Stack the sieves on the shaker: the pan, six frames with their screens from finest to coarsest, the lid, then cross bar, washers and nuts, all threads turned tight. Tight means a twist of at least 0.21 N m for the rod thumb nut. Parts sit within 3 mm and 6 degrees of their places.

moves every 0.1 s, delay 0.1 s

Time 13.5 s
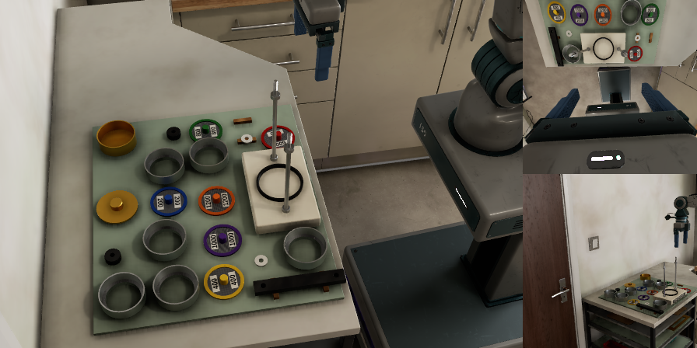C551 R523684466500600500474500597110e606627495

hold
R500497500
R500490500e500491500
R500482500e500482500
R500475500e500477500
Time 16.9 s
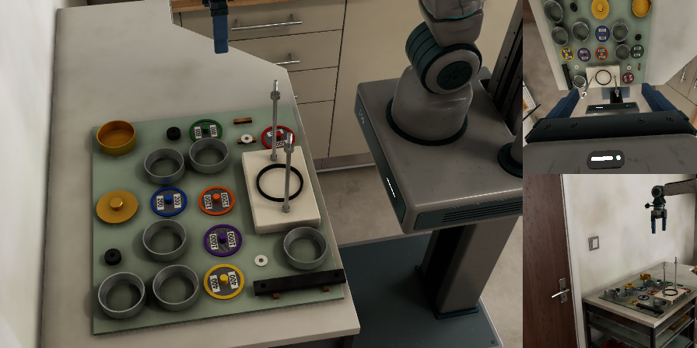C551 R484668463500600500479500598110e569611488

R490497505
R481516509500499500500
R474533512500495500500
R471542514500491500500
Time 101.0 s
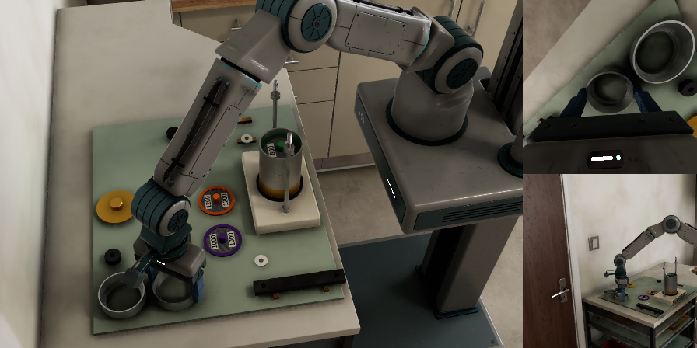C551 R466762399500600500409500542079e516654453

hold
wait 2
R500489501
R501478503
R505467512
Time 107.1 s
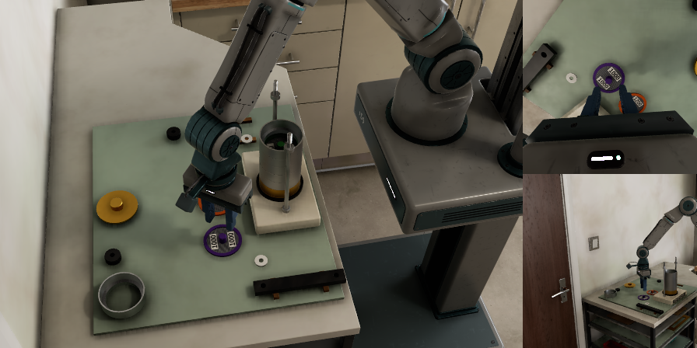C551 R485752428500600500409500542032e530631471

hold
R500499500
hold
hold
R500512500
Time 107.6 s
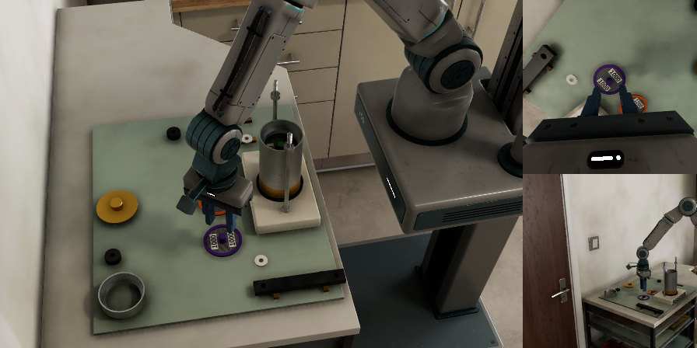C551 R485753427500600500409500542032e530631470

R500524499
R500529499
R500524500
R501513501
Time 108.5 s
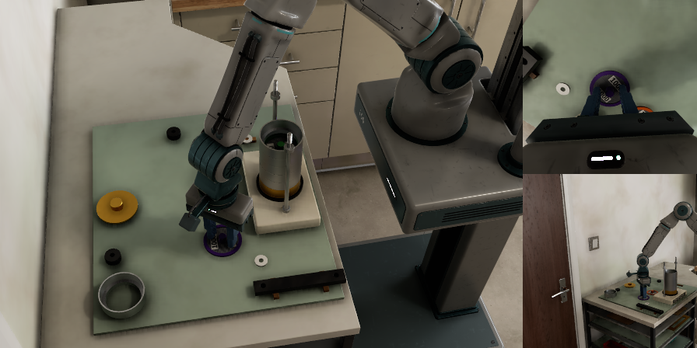C551 R485764427500600500409500542020e525637466

hold
hold
hold
R500489501
R500477502
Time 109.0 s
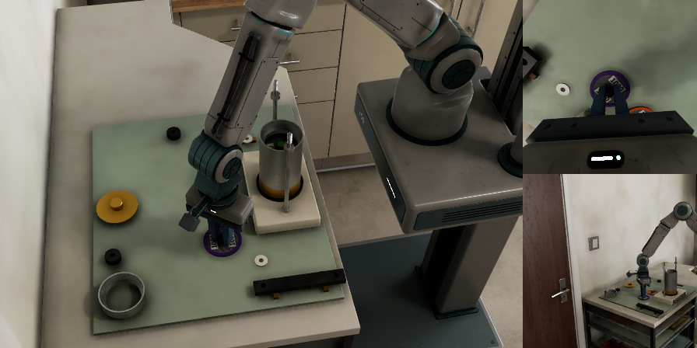C551 R485762427500600500409500542013e525636467

R502463506
R503454510
R503449515
R504449518
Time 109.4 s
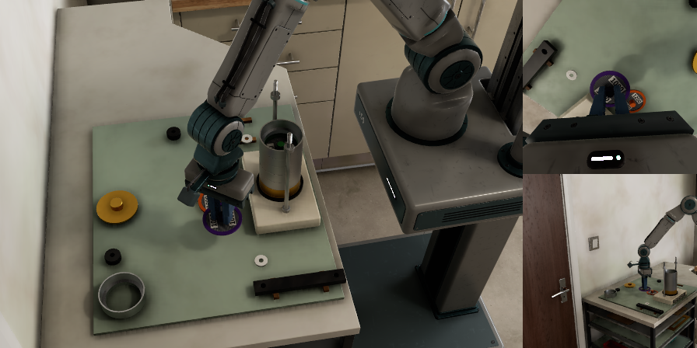C551 R485747430500600500409500542013e532629472

R505449520
R506449520
R510451522
R516456524
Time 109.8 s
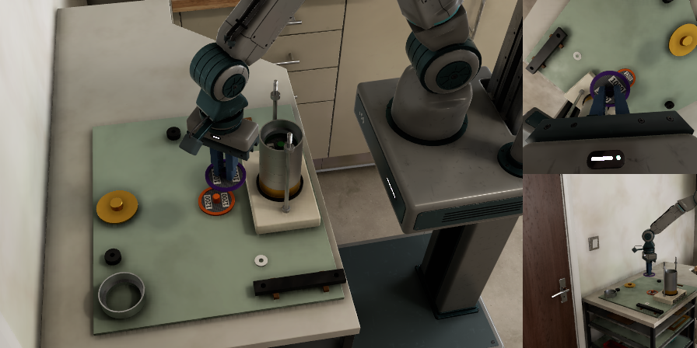C551 R487726438500600500409500542013e546619481

R527466526
R536476527
R542489526
R542500524
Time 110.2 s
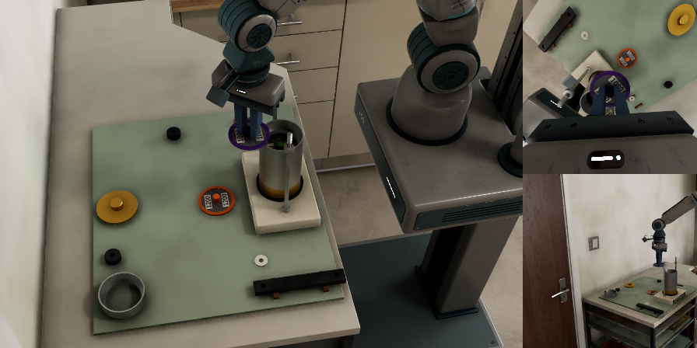C551 R502712451500600500409500542013e570611487

R532508517
R520511511
R508509505
hold
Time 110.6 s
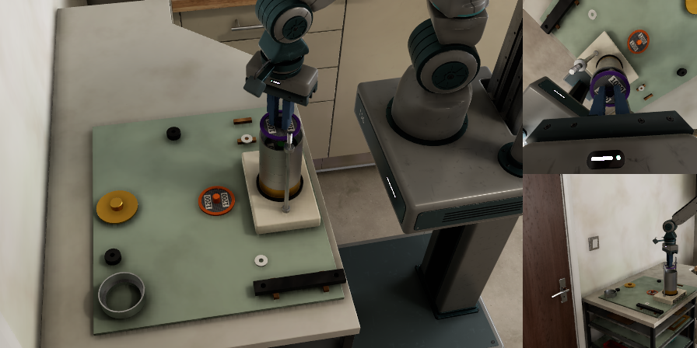C551 R511716456500600500409500542013e578610488

R500500500
hold
R500501500
R500509500
R500517500
R500520500
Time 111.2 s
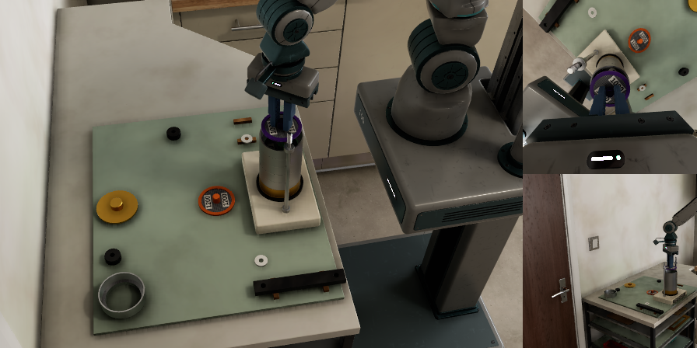C551 R511717456500600500409500542013e578610488

R500518500
R500513500
R500509500
R500504500
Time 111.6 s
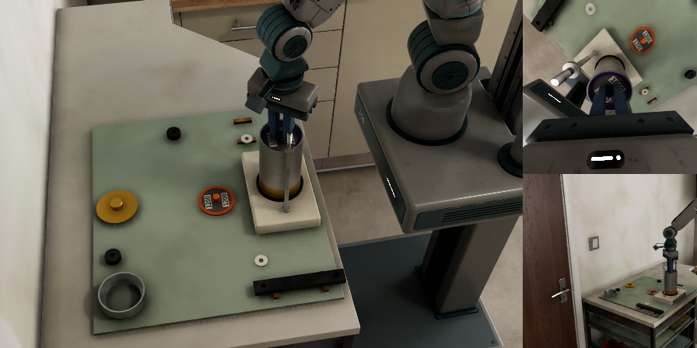C551 R511725456500600500409500542013e572611488

hold
hold
R500500500500500500516
hold
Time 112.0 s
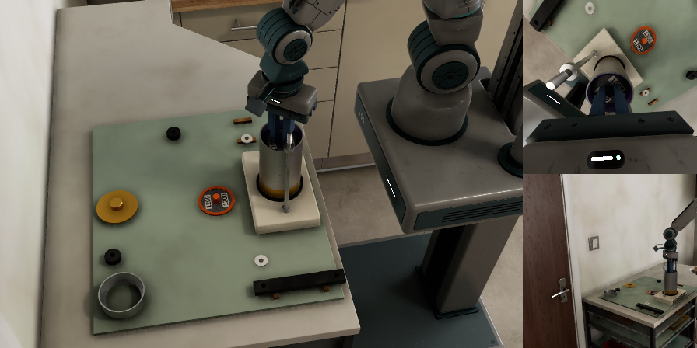C551 R511726456500600500409500542013e571611488

hold
hold
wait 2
R500490500
R498480498
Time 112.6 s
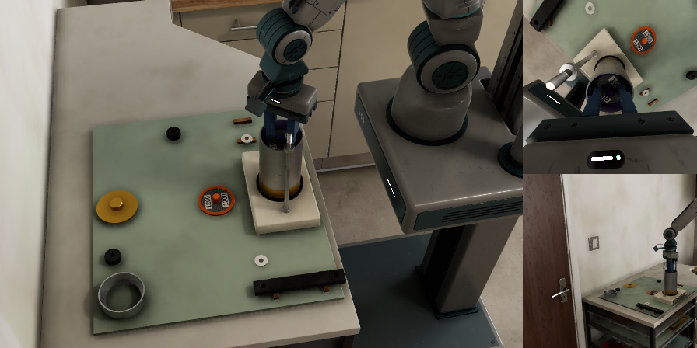C551 R511726456500600500409500542029e571611488

R492475492
R483477484
R471484474
R463493466
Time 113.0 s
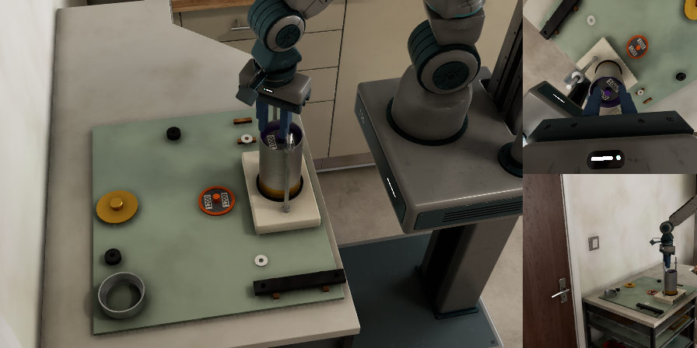C551 R505715450500600500409500542029e570611487

R460501464
R460507464
R461513465e450520488
R461518466500500501540
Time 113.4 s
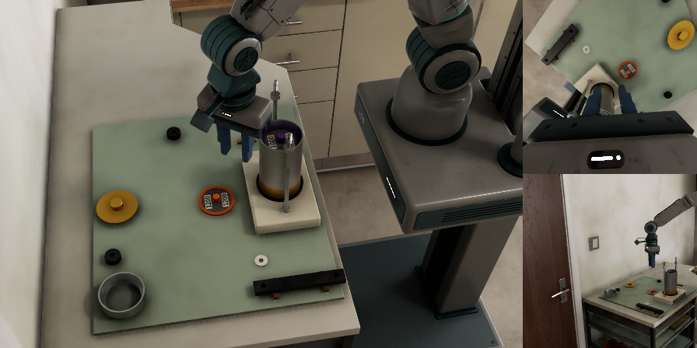C551 R488718434501600500409500542029e550617482

R462523468499500501540
R463526469499500501540
R464528471500500500528
R464529471
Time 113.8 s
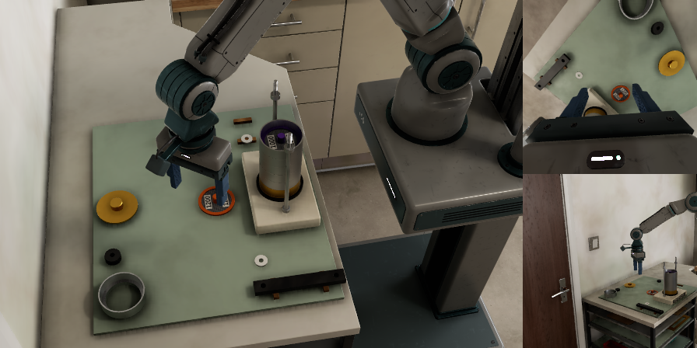C551 R475727423500600500409500542092e536626475

R464529471
R463529471499500501500
R464529471
R464529471
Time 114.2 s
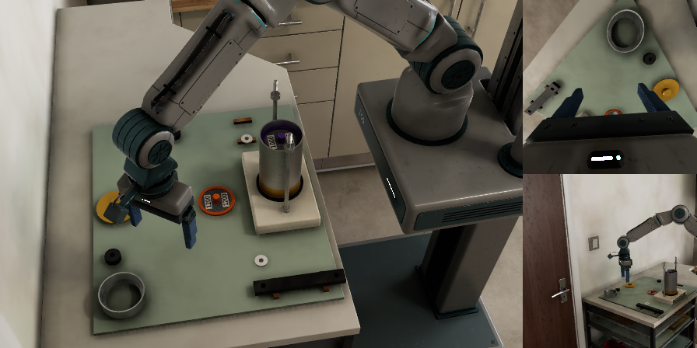C551 R458740408501600500409501542096e518646462

R465527472
R467526473
R473521479
R481515486
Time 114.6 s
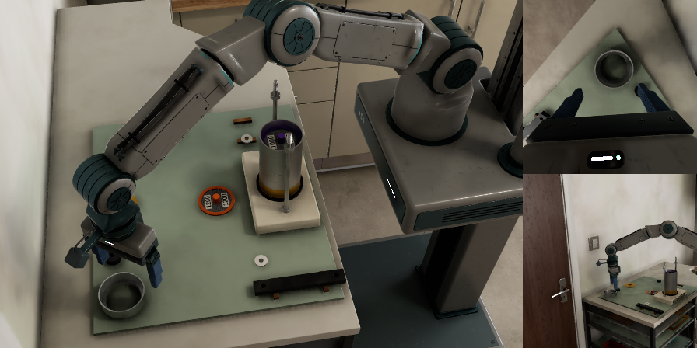C551 R445751397501600500409501542096e509666452

R490506493
hold
hold
hold
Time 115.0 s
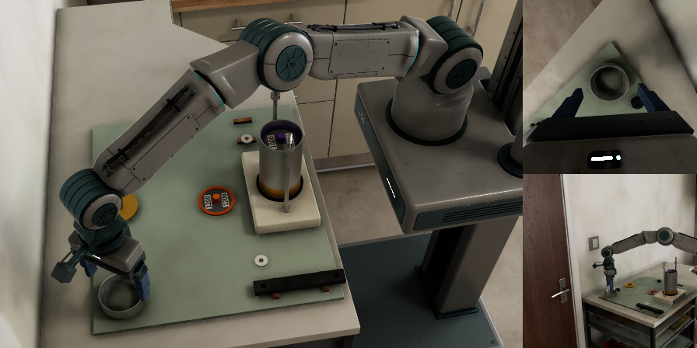C551 R443753395500600500409500542096e508671450

R500511500
R500522499
R501525499
R500519500
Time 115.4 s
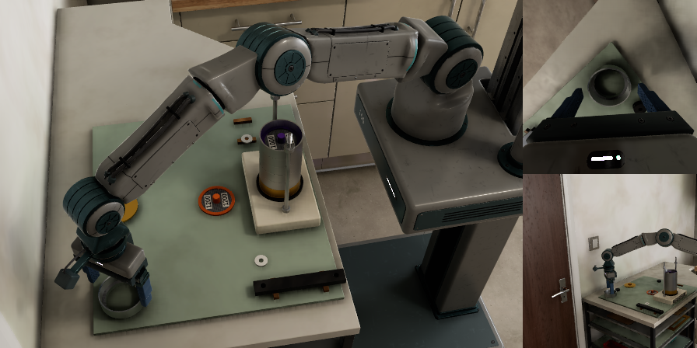C551 R443759395500600500409500542096e508673449

R500511501
hold
hold
R500499500500500500460
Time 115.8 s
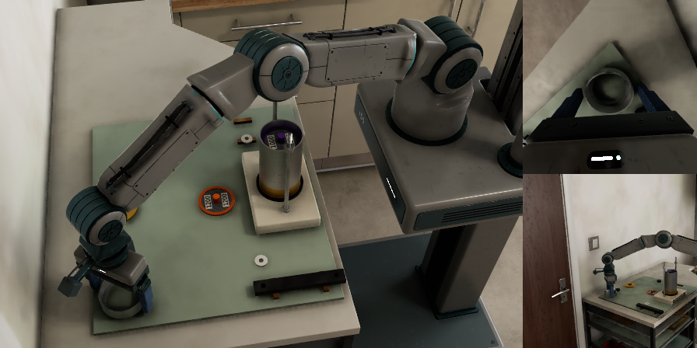C551 R443762395500600500409500542096e507675449

R500499500500500500460
R500500500500500500460
R500500500500500500490
R501500500500500500490
R501500500500500500490
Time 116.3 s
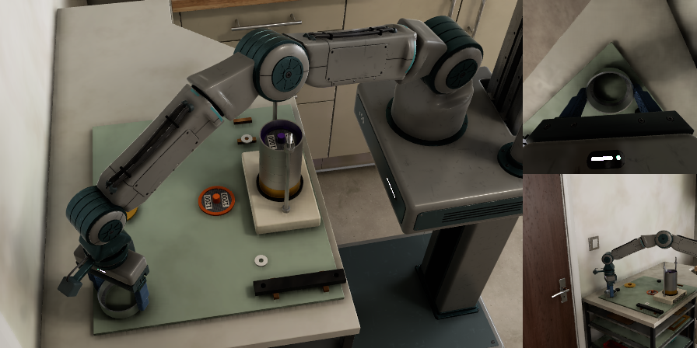C551 R443762395500600500409500542079e507675449

R500500500
hold
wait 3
R501489501
R502478502
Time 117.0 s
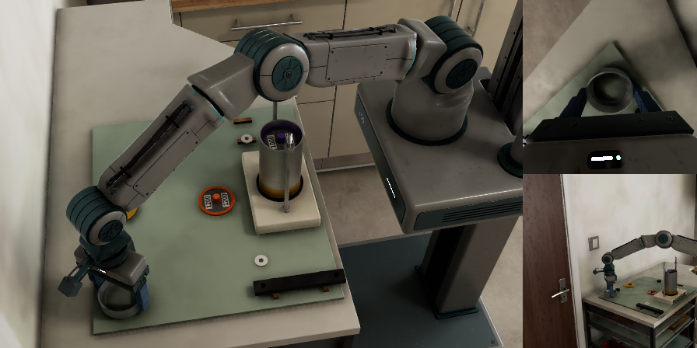C551 R443762395500600500409500542079e507675449

R510467511
R519465521
R527465529
R531469534
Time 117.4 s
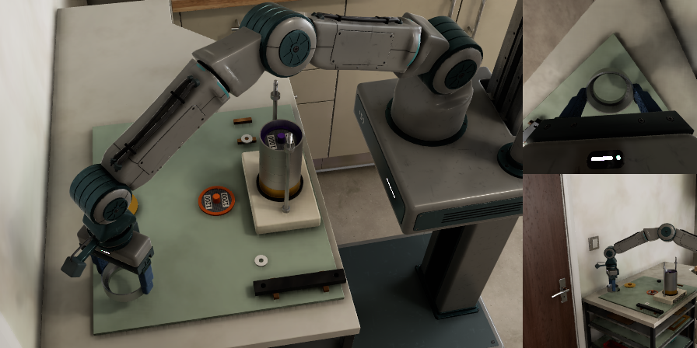C551 R448749401500600500409500542079e512657457

R533472536
R534473536
R534473536
R534473537
